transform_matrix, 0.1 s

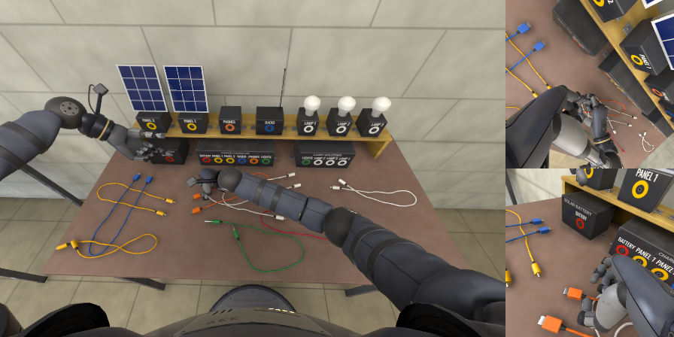R 495 189 31, -15 40 -91, 93 36 1, 16, tips 17 25 106, 17 68 107, 6 44 74, -10 40 66, -21 39 60. L 533 265 230, -3 -97 -26, -25 -24 94, 71, tips 15 12 123, 15 -104 124, 6 -44 74, -10 -40 66, -21 -39 60. Base. Head 0 53. Camera 124 0 655, 61 0 -80, 0 -100 0
right matrix: -0.328 0.933 -0.146 0.495 0.845 0.359 0.395 0.189 0.421 0.006 -0.907 0.031; gripper: 0.016; thumb: 0.017 0.025 0.106; index: 0.017 0.068 0.107; middle: 0.006 0.044 0.074; ring: -0.010 0.040 0.066; little: -0.021 0.039 0.060
left matrix: 0.969 -0.246 -0.029 0.533 -0.090 -0.241 -0.966 0.265 0.231 0.939 -0.255 0.230; gripper: 0.071; thumb: 0.015 0.012 0.123; index: 0.015 -0.104 0.124; middle: 0.006 -0.044 0.074; ring: -0.010 -0.040 0.066; little: -0.021 -0.039 0.060
base: 0.000 0.000 0.000
head: 0.000 0.920

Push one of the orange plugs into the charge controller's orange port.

right matrix: -0.346 0.924 -0.164 0.495 0.837 0.383 0.391 0.190 0.424 -0.002 -0.906 0.025; middle: 0.006 0.044 0.075; little: -0.021 0.038 0.059
left matrix: 0.969 -0.246 -0.030 0.533 -0.091 -0.241 -0.966 0.265 0.231 0.939 -0.255 0.230; index: 0.015 -0.106 0.124
base: 0.000 0.000 0.001
